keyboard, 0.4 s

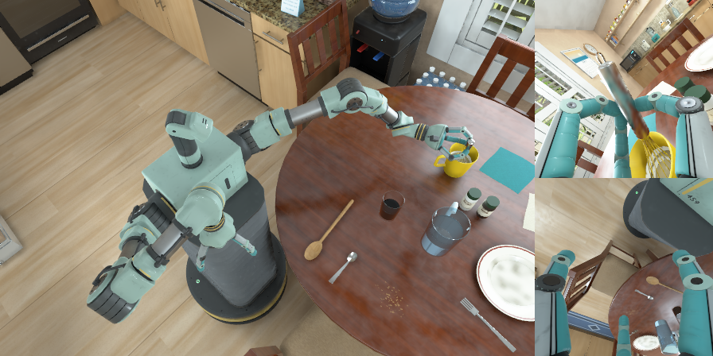R -193 948 389, 0 100 0, 70 0 71, 142, tips 0 -82 147, 71 41 147, -71 41 147. L 612 1092 781, 86 -9 -50, -45 30 -84, 12, tips 0 23 132, 10 -6 130, -3 -6 131. Camera 2221, -7 84 53, 100 8 0

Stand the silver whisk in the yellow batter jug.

L> x12
